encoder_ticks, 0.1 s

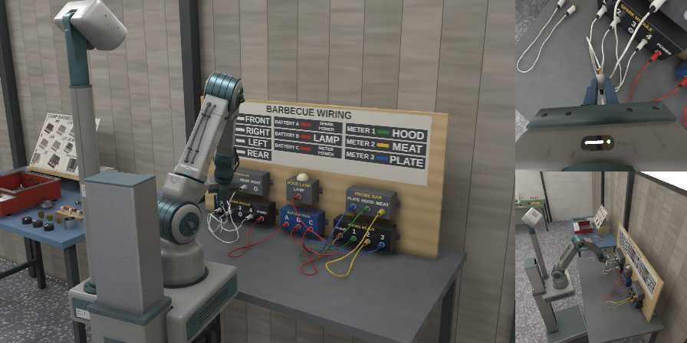R joints 18 30 33 119 -9 10 -19, 574 135 153, 38 30 -87, 59 -81 -2, 12. Torso joints 554. Camera -1039 -737 773, 88 39 -27, 41 -91 -2
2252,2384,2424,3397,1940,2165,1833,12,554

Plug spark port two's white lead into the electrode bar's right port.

2051,2349,2197,3373,1977,2155,2014,0,554
